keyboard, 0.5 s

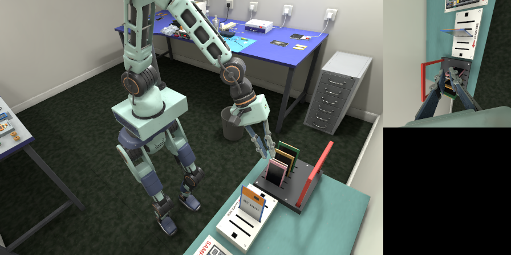R 186 547 458, 36 87 -34, -84 46 29, 14. Base. Camera 746, -7 67 74, 99 10 0

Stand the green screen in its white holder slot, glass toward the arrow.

> d58 f6 w33 k1 q48 j25
